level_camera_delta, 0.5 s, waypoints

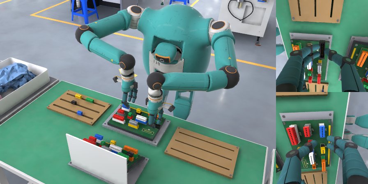R -31 789 1009, 4 100 5, 44 -6 90, 26, tips 0 -22 145, 12 21 147, -12 21 147. L 86 779 843, 3 100 5, -45 6 -89, 10, tips 0 14 145, 12 -13 146, -12 -12 147. Base. Camera 880, 1 58 81, 100 -2 0

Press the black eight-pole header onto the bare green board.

R385501554500501501499t500499500i500500500m500500500 L472538521501500501490t500486493i500512495m500513494
